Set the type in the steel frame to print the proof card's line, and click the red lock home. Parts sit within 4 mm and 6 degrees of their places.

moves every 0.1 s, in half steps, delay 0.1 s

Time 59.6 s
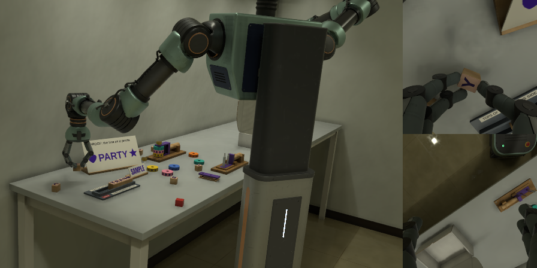C513 R607545744500600500410500457126t500425646i512574647m488574647e647458680 L395623646502600498596499529016t500518645i512480647m488489645e439563578

L605492419497552484500
L601502422497550484500
L592512428497548484500
L569518446500540488500
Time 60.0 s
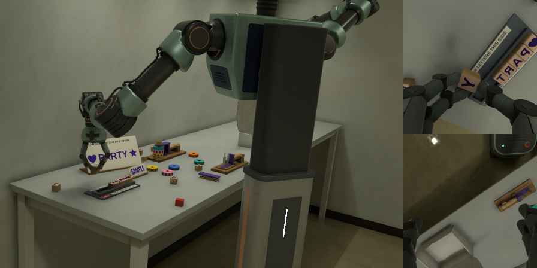C513 R607545743500600500410500457126t500425646i512574647m488574647e647458681 L416622629510599494599490493016t500518645i512480647m488489645e441559558

L541518468500526492500
L519512484501514494500
hold
hold
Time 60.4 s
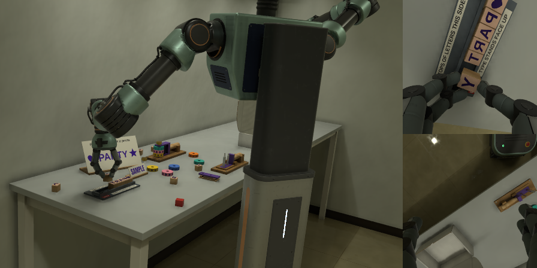C513 R607545743500600500410500457126t500425646i512574647m488574647e647458681 L424626623514599492596484476016t500518645i512480647m488489645e442559554

hold
Li500513496m500501500
L502502498
L502510498
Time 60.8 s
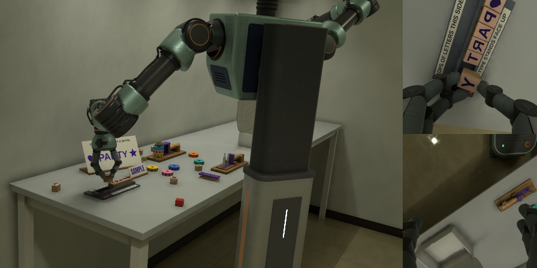C513 R607545743500600500410500457126t500425646i512574647m488574647e647458681 L423626623514599492596484477016t500518645i512480647m488490645e442559554

L502518498502500502500
L502522498
L502522498
L500518498
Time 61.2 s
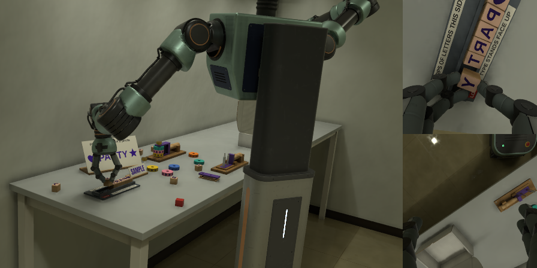C513 R607545743500600500410500457126t500425646i512574647m488574647e647458681 L424630623514599493596485476015t500518645i512480647m488490644e445561554

L498512500
L496508501
L498508500503500507500
L506510499509500517500
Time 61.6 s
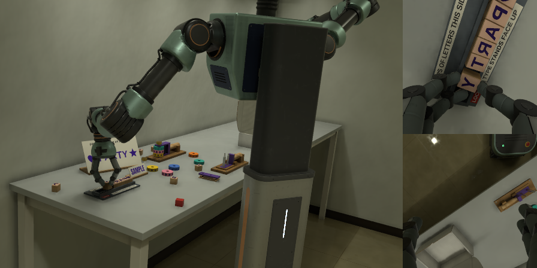C513 R607545744500600500410500457126t500425646i512574647m488574647e647458681 L423633624512599494596487476015t500518645i512481647m488490644e446562555

L512508498514500522500
L512504500514500522500
L510502500511500514500
hold
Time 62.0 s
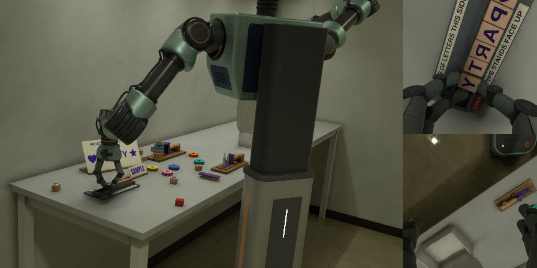C513 R607545743500600500410500457126t500425646i512574647m488574647e647458681 L425634624498600503597502476015t500518645i512481647m488490644e450562548

L502500500500500502500
hold
hold
hold
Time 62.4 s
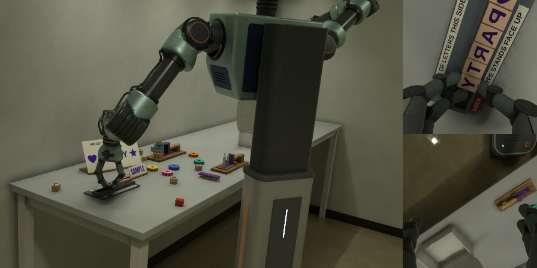C513 R607545743500600500410500457126t500425646i512574647m488574647e647458681 L425635624497600503597503476015t500518645i512481647m488490644e451562548

L500500498t500496499i500507498
Lt500501500i500501500
Lt500501500i500498500m500498500
Lt500503500i500497500m500497500
L502494498t500503499i500496499m500495500
L500490498t500508500i500493500m500488501
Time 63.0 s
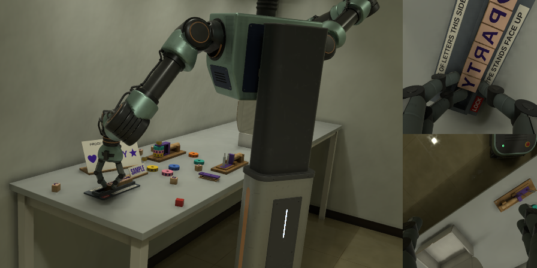C513 R607545743500600500410500457126t500425646i512574647m488574647e647458681 L425635624497600503597503476020t500521645i512478647m488489644e451562548

L498478500500504500500i500495500m500487502
L496466503500510498500i500497500m500489502
L493448505497518496500m500493501
L491440508495526497500
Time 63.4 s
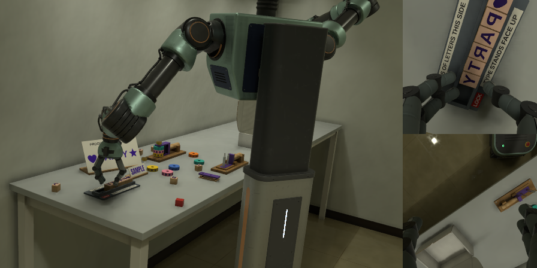C513 R607545743500600500410500457126t500425646i512574647m488574647e647458681 L425629625498600502596502471036t500527645i512473647m488476646e445558548

L493458507496522499500
L495482505498514498500
L498496502500506498500
hold
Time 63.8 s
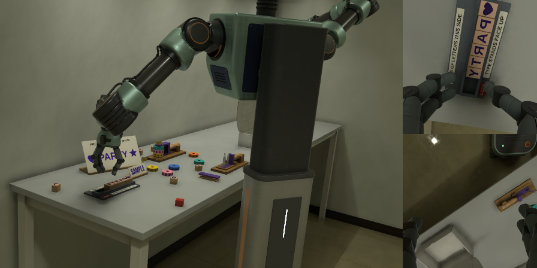C513 R607545744500600500410500457126t500425646i512574647m488574647e647458681 L423622626500600500591500458038t500528645i512473647m488473646e442556549

hold
hold
B502499496
L500498498 B509494485
B518488469
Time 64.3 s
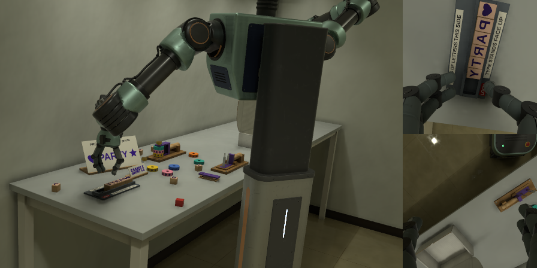C513 R608545743500600500410500457126t500425646i512574647m488574647e649458681 L423622628500600500590500457038t500528645i512473647m488473646e441556553

B526481454
B533476441
B538472432
B540471429
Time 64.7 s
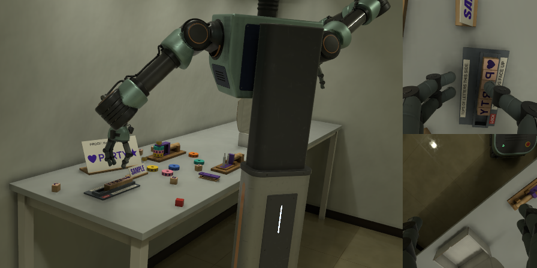C513 R632544747500600500404500471126t500425646i512574647m488574647e665458679 L432622660500600500583500445038t500528645i512473647m488473646e440556587

B539472431
B536474435
B530478444
B523483458
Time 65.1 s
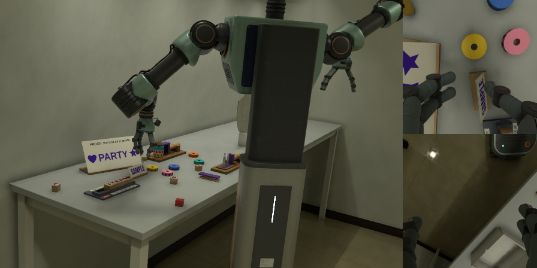C513 R666545749500600500400500490126t500425646i512574647m488574647e684458674 L453622702500600500571500429038t500528645i512473647m488473646e444556627

B514490474
B505496489
hold
hold
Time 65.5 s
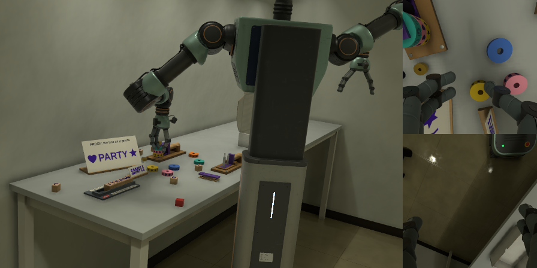C513 R678545747500600500400499497126t500425646i512574647m488574647e688458672 L462622715500600500566500425038t500528645i512473647m488473646e447556636

hold
hold
hold
hold
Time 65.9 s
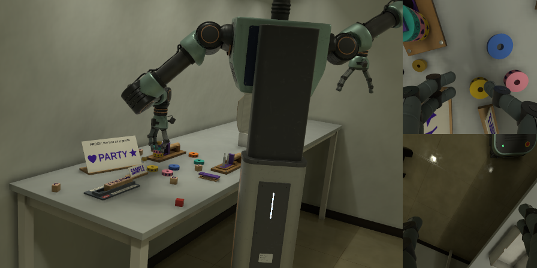C513 R676545746500600500400500497126t500425646i512574647m488574647e687458673 L461622714500600500566500425038t500528645i512473647m488473646e447556636

hold
hold
L494484503500504500500
L489468516500508500500
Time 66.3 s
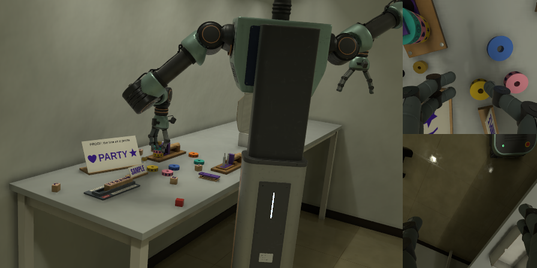C513 R677545746500600500400500497126t500425646i512574647m488574647e688458673 L461622714500600500566500425038t500528645i512473647m488473646e446556637

L475456541500518502500
L461456564501528504500
L445474588501534504500
L437498599499536506500
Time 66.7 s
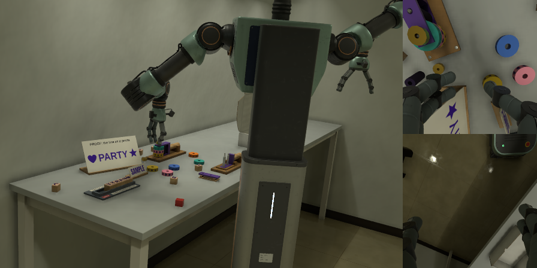C513 R677545746500600500400500497126t500425646i512574647m488574647e688458673 L455614725498600501553501415038t500528645i512473647m488473646e447557648

L436520604499536506500
L440534601499536506500
L446542592501536506500
L455540576501534506500
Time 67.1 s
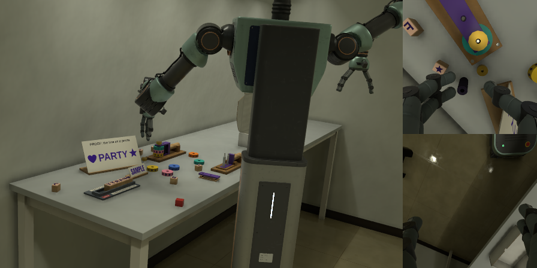C513 R676545747500600500400500497126t500425646i512574647m488574647e688458673 L441619747496600500529501404038t500528645i512473647m488473646e459563671

L468532549501524504500
L482520524501512504500
L491510508501506504500
L498502500
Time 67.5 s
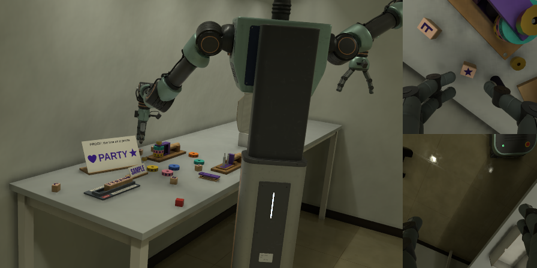C513 R677545747500600500400500497126t500425646i512574647m488574647e688458672 L436625757494600501515502401038t500528645i512473647m488473646e462561680

hold
hold
L500504498
L500510498500498500500
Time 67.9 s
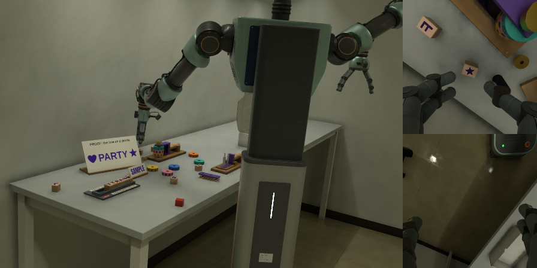C513 R677545746500600500400500497126t500425646i512574647m488574647e688458672 L436625757493600501514502401038t500528645i512473647m488473646e463561680

L500524498
L498536498
L496542499
L496540499t500496500i500505500m500504500
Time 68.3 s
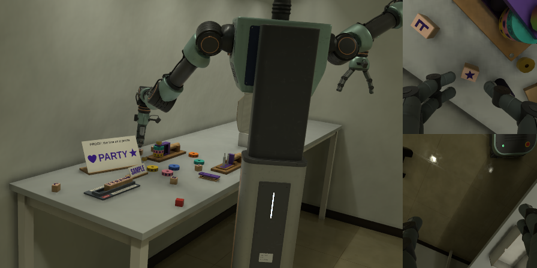C513 R677545746500600500400500497126t500425646i512574647m488574647e688458672 L435631757493600501515502401038t500528645i512473647m488473646e465562682

L498528498t500489500i500512500m500511500
L500516498t500497499i500503499m500502500
Lt500498500i500503499m500502500
L500502498t500499500i500502500m500501500
